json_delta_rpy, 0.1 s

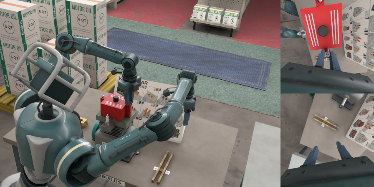R 560 -198 303, 0 0 -100, 34 94 0, 60. L 433 34 307, 1 0 -100, 98 18 1, 17. Base. Camera -318 -991 1165, 52 66 -54, 80 -60 5

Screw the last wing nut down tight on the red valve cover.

{"left": {"rotation": {"roll": 0.2, "pitch": 0.0, "yaw": -11.7}, "grip": 0.00}}
